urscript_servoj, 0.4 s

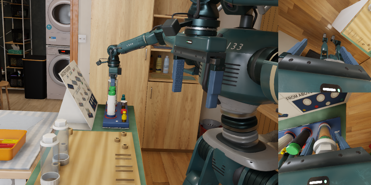R joints 50 105 -84 62 -65 67 154, 177 -754 140, -1 -1 -100, -36 -93 1, 67. L joints 140 50 -116 117 123 -90 59, 362 207 374, 0 0 -100, 0 -100 0, 110. Torso joints 479. Base. Camera 713 658 515, -43 -87 -25, -90 43 7
servoj([0.8767, 1.8372, -1.4585, 1.0824, -1.1374, 1.1742, 2.6795]) # right
rq_move(99) # right
servoj([2.4355, 0.8785, -2.0168, 2.0340, 2.1475, -1.5752, 1.0352]) # left
rq_move(0) # left
set_torso([0.479])
set_base([0.000, 0.000, 0.0000])

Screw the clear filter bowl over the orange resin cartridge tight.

servoj([0.9539, 1.8310, -1.4964, 1.0687, -1.1663, 1.2005, 1.7470]) # right
servoj([2.4367, 0.8774, -2.0159, 2.0324, 2.1492, -1.5769, 1.0351]) # left
set_torso([0.478])
set_base([0.000, 0.000, 0.0002])
